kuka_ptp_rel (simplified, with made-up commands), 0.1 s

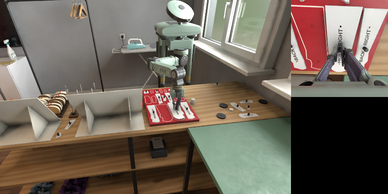R joints 58 97 -85 82 -84 96 -160, 785 -167 51, 0 0 -100, -7 100 0, 9. Torso joints 552. Base. Camera 1706 -427 666, -87 5 -49, 8 100 -4

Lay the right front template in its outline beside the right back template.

PTP_REL {A1 -0.01, A2 -0.13, A3 -0.12, A4 -0.02, A5 -0.12, A6 -0.14, A7 -0.03}
GRIP(0.1)
